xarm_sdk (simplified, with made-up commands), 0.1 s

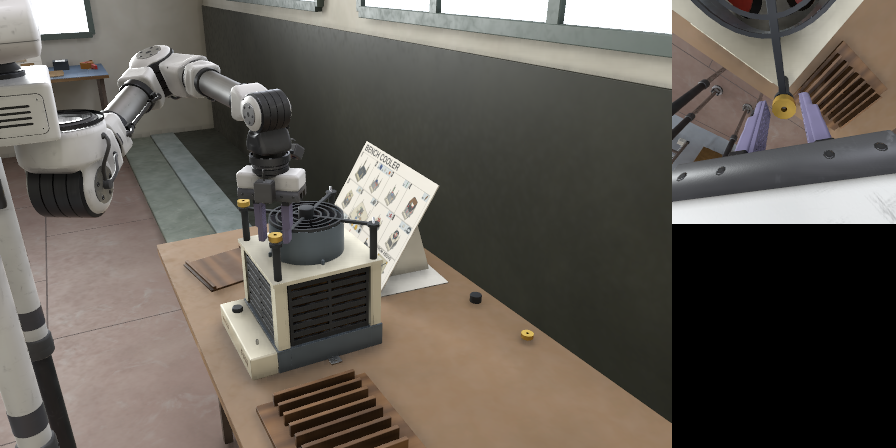R 552 -67 291, 0 0 -100, 78 -63 0, 35. Base. Camera 248 -990 725, 38 83 -40, 90 -43 -2
arm.set_servo_cartesian([552.5, -66.5, 290.8, 180.0, 0.2, 50.9])
arm.set_gripper_position(271)
base.move(0.0, 0.0, 0.0)

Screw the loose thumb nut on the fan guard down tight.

arm.set_servo_cartesian([552.5, -66.5, 290.8, 180.0, 0.2, 69.9])
arm.set_gripper_position(109)
base.move(0.2, 0.2, 0.0)
